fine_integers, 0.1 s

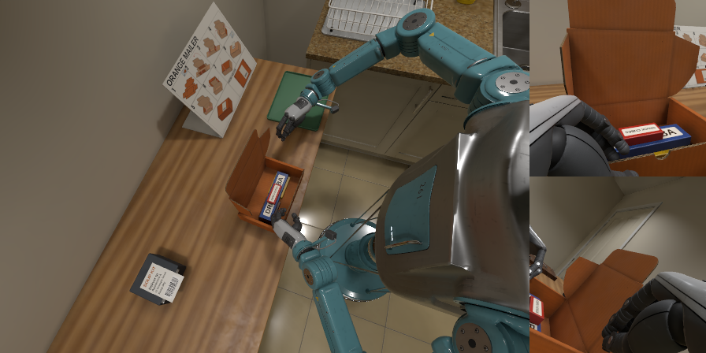R 508 -183 1035, 28 62 -73, 36 64 68, 0, tips 14 44 124, 21 53 125, 4 52 125. L 417 57 976, 10 -69 -71, -99 0 -14, 20, tips 15 -30 124, 21 -64 125, 4 -64 125. Base. Camera 378 243 1762, 18 -34 -92, -94 -32 -7
50777,-18309,103487,6834,27296,10849,0,1449,4439,12397,2078,5301,12547,417,5179,12473,41660,5731,97629,17637,-18586,8590,1961,1500,-2962,12424,2062,-6421,12538,395,-6425,12526,0,0,0

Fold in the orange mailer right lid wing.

55666,-18986,103134,5462,27236,11255,0,1572,4761,12322,2093,4999,12430,423,5103,12495,41734,5745,95857,17619,-18621,8586,1690,1492,-3098,12424,2062,-6111,12539,395,-6136,12526,-18,7,0
